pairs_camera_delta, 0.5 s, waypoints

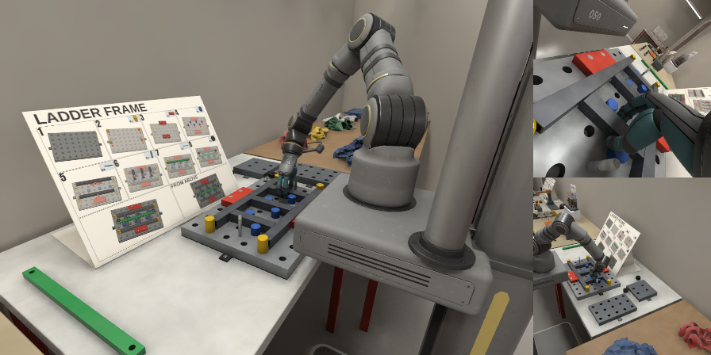R 63 44 883, -1 93 36, -50 30 -81, 32, tips 12 17 104, 20 61 105, 5 62 105. Base. Camera 388, 3 -93 -37

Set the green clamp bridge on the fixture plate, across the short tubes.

position x=-3 y=-25 z=-14 grip=+1 thumb thumb_x=+1 thumb_y=+0 thumb_z=+0 index index_x=+0 index_y=+0 index_z=+0 middle middle_x=+0 middle_y=+0 middle_z=+0 | base forward=+0 left=+0 turn_left=+0.0
